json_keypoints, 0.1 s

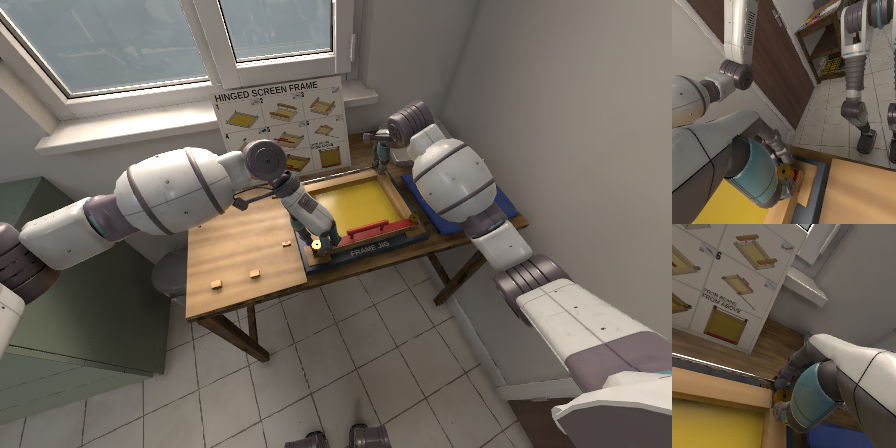R 817 -249 80, -1 1 -100, 99 -12 -1, 18, tips 21 39 153, 34 76 154, 8 78 154. L 540 -5 79, 1 -2 -100, 56 83 -1, 19, tips 22 -39 153, 34 -79 155, 9 -77 154. Base. Head -8 54. Camera 185 -10 641, 59 -8 -80, -13 -99 0
{"right": {"points": [817.8, -249.3, 200.0, 797.7, -246.3, 80.2, 835.6, -250.8, 79.9], "thumb": [21.2, 38.7, 152.9], "index": [33.9, 76.4, 154.3], "middle": [8.4, 78.2, 153.9]}, "left": {"points": [538.1, -2.7, 199.4, 550.7, 11.2, 79.3, 529.0, -21.0, 79.6], "thumb": [22.2, -38.8, 153.0], "index": [33.9, -78.7, 154.6], "middle": [8.8, -77.2, 154.4]}, "base": [0.0, 0.0, 0.000], "head": [-0.134, 0.935]}

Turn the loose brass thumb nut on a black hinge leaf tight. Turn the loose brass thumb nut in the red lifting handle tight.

{"right": {"points": [817.5, -245.6, 200.1, 799.3, -238.2, 80.0, 834.7, -255.6, 80.1], "thumb": [21.5, 38.1, 152.6], "index": [34.0, 77.5, 154.3], "middle": [8.4, 79.2, 153.9]}, "left": {"points": [541.3, -4.6, 199.4, 557.5, 5.2, 79.3, 525.4, -17.3, 79.5], "thumb": [22.2, -37.8, 153.0], "index": [34.9, -78.7, 154.6], "middle": [8.8, -78.2, 154.4]}, "head": [-0.133, 0.935]}
